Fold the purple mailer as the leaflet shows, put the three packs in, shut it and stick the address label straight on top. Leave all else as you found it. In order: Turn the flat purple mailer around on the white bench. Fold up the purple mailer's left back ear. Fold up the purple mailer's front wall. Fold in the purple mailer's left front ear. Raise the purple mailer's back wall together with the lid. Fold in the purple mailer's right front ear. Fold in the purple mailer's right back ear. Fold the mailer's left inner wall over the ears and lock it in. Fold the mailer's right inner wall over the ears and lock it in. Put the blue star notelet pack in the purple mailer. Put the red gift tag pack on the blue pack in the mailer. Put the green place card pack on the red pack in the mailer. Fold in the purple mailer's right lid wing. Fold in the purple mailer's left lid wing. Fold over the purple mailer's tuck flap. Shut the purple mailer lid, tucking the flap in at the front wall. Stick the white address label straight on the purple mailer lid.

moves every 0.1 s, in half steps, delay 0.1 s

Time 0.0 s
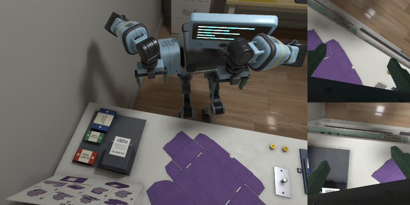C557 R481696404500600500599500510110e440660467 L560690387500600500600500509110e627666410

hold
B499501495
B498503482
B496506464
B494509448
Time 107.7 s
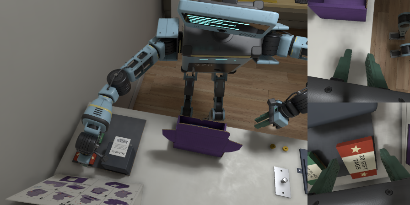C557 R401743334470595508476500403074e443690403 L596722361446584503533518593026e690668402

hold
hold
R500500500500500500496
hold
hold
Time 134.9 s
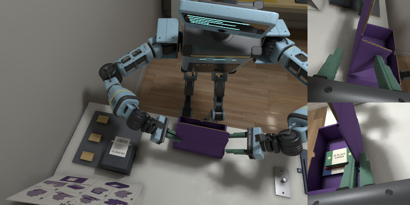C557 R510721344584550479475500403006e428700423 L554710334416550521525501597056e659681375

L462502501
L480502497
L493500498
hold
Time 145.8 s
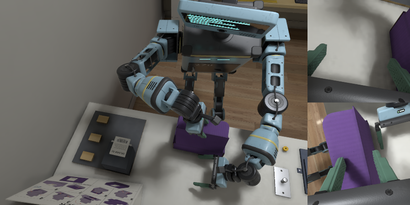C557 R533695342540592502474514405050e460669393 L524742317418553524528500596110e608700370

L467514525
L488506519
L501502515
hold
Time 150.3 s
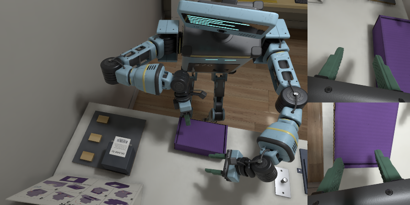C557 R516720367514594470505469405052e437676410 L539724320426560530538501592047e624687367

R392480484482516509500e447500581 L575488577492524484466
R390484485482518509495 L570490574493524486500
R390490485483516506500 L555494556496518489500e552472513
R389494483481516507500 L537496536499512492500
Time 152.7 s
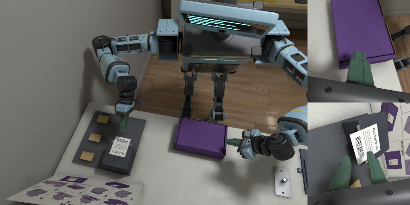C557 R445722357483574435482433428030e416687460 L560720340443572540557500582000e648676371

R490542480500502500500
R492534479
R491522476
R493512475e500494477
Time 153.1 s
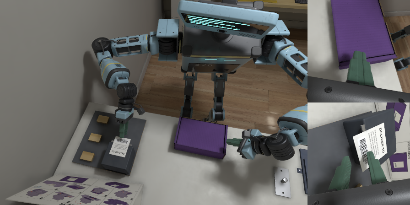C557 R443730353483574435481433428030e417688457 L560721340443572540557500582000e648676371

R493504475
R495492481
R498488488
R498484494
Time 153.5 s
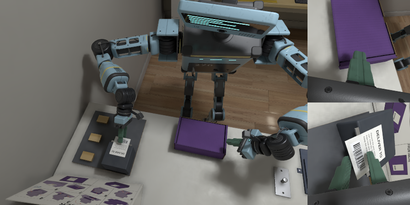C557 R441731348483574435481433428030e417687453 L560721340443572540557500582000e648676371

R497484499
R497490499
hold
hold
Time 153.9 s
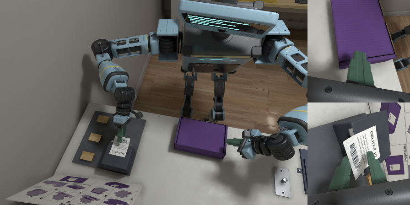C557 R441728347483574435481433428030e417687452 L560721340443572540557500582000e648676371

R500502500500500500470
R500502500
hold
hold
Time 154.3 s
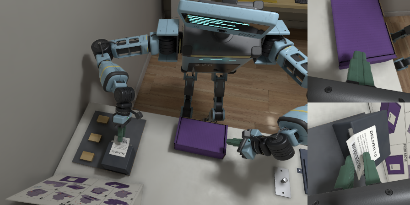C557 R441728347483574435481433428010e417687452 L560721340443572540557500582000e648676371

R501498502
R500494500
R499488498
R500484500
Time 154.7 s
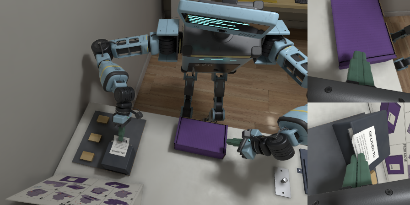C557 R441728347483574435481433428000e417687452 L560720340443572540557500582000e648676371

R500480500
R500474500
R499470498
R499466498
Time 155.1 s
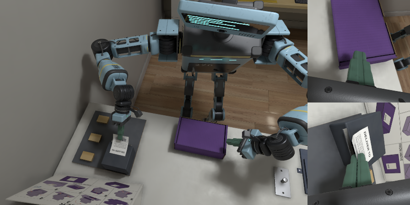C557 R441723347483574435481433428000e417686452 L560720340443572540557500582000e648676371

R500464500
R501456502
R501448504
R502454506
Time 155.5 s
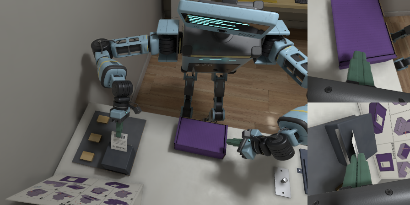C557 R441715347483574435481433428000e417685452 L560721340443572540557500582000e648676371

R501468504
R499484503
hold
R500500500
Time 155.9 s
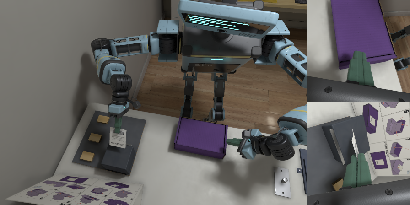C557 R441708348483574435481433428000e417683451 L560721340443572540557500582000e648676371

hold
R502500499
R515500501
R536498504502500499500
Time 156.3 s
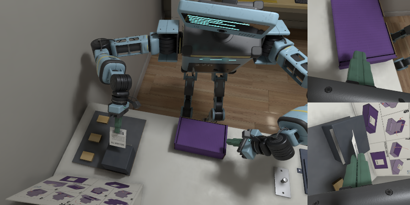C557 R442708348483574435481433428000e417683451 L560721340443572540557500582000e648676371

R566496505504500499500
R592494507506500500500e513480448
R605494508506500500500e519472435
R610492508506500498500
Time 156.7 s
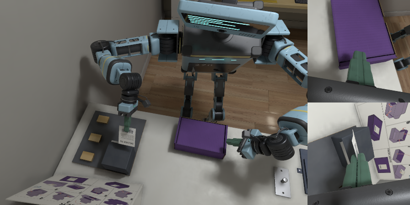C557 R455707349483576437481435426000e419681444 L560720340443572540557500582000e648676371

R610496509508500497500
R610498509508500497500
R610502508506500498500e546474417
R610506508506500498500e553470419
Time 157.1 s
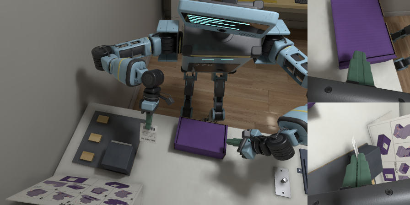C557 R478706351484579441480439424000e425676428 L560721340443572540557500582000e648676371

R612510510506500498500
R610512508508500497500
R608518509508498497500
R608518509506498498500
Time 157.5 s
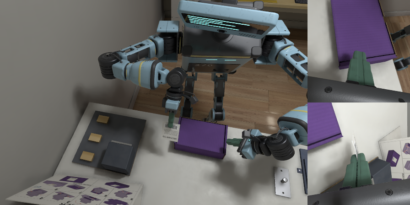C557 R502707353485582444479442421000e438671410 L560721340443572540557500582000e648676371

R605518508506500498500e586488432
R599518508506500498500e581490442
R577514506504500499500e568494458
R548508504504500499500e544498475
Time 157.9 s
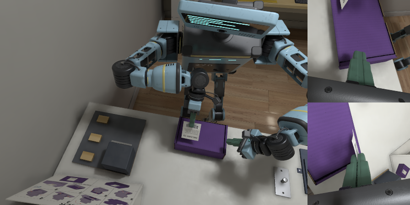C557 R524711354486584448479446419000e456669395 L560720340443572540557500582000e648676371

R522504502
hold
hold
hold
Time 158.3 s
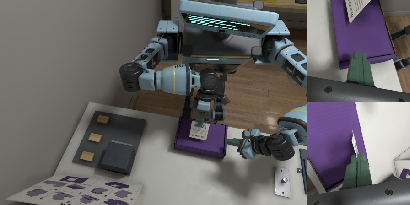C557 R531712355486585449479447418000e462668392 L560721340443572540557500582000e648676371

R500510500
R501520502
R501528504
R502528506 L498500501
